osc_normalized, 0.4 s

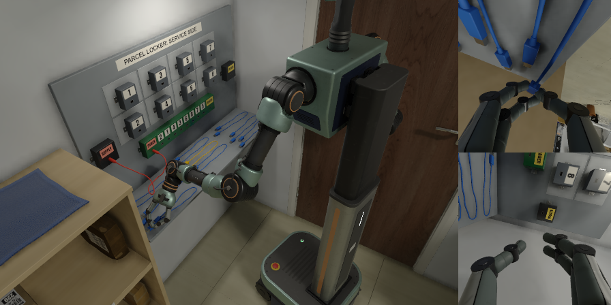R 487 -243 1087, 99 8 -14, 11 27 96, 26, tips 0 -22 145, 12 21 147, -12 21 147. L 370 620 860, -11 71 -70, -87 -40 -27, 0, tips 0 10 143, 12 -15 147, -12 3 142. Base. Camera -457 916 1849, 59 -51 -62, -68 -73 -5

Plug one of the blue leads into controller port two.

[0.000, 0.000, 0.000, 0.000, 0.000, 0.000, 0.57, 0.000, 0.000, 0.000, 0.000, 0.000, 0.000, 0.000, 0.000, 0.000, -0.003, -0.027, 0.017, -0.004, -0.005, 0.000, 1.00, 0.000, 0.000, 0.000, 0.000, 0.000, 0.000, 0.000, 0.000, 0.000, 0.000, 0.000, 0.000]
